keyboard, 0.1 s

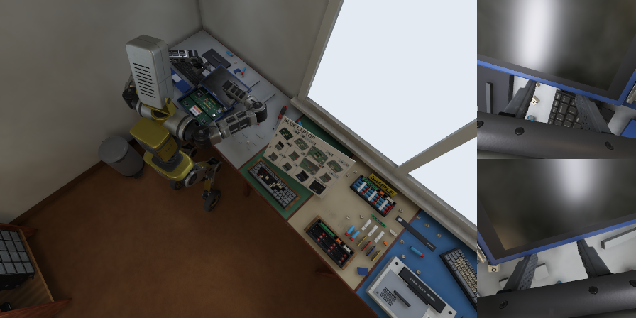R -27 1198 942, 25 95 20, 70 -32 64, 60. L -254 1197 1195, 23 95 22, -71 32 -63, 60. Base. Camera 1268, -2 91 41, 100 2 0

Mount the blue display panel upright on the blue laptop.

R> r4 w1 i2 l2 x1 L> r4 w1 i2 l2 x1
